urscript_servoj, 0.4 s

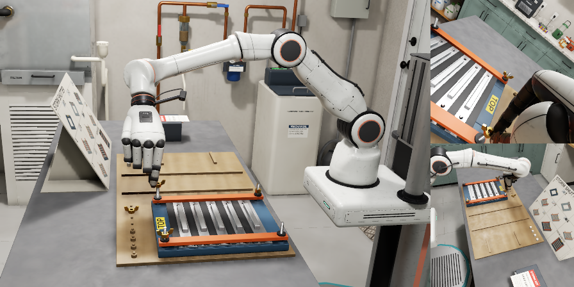R joints 0 43 65 15 92 -129, 713 147 102, 0 7 -100, 0 100 7, 0, tips 21 57 177, 23 76 178, 9 64 89, -15 61 79, -31 60 72. Torso joints 475. Base. Camera 796 1361 645, -19 -92 -34, -98 18 5
servoj([0.0060, 0.7453, 1.1258, 0.2572, 1.6111, -2.2588])
rq_move(255)
set_thumb([0.021, 0.057, 0.177])
set_index([0.023, 0.076, 0.178])
set_middle([0.009, 0.064, 0.089])
set_ring([-0.015, 0.061, 0.079])
set_little([-0.031, 0.060, 0.072])
set_torso([0.475])
set_base([0.000, 0.000, 0.0000])

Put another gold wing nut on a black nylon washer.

servoj([0.0031, 0.7559, 1.1270, 0.2642, 1.5977, -2.2596])
set_thumb([0.023, 0.070, 0.173])
set_index([0.025, 0.065, 0.174])
set_ring([-0.015, 0.062, 0.079])
